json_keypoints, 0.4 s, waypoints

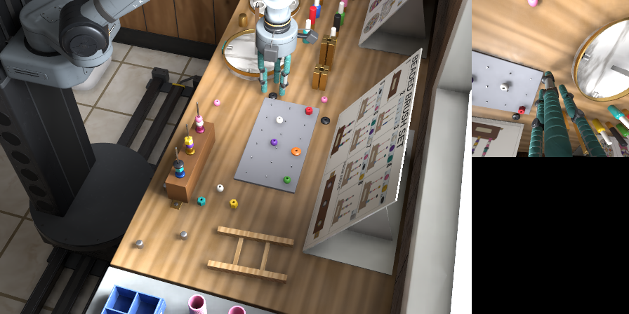R 596 125 34, 0 0 -100, -88 47 0, 39. Base. Camera 838 -956 1122, -19 59 -78, 96 29 -2
{"arm": {"points": [596.2, 124.9, 153.8, 622.2, 110.6, 33.8, 570.0, 138.7, 33.7]}, "base": [0.0, 0.0, 0.000]}

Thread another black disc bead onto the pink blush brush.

{"arm": {"points": [595.0, 125.8, 134.4, 621.2, 111.6, 14.4, 568.9, 139.6, 14.3]}}
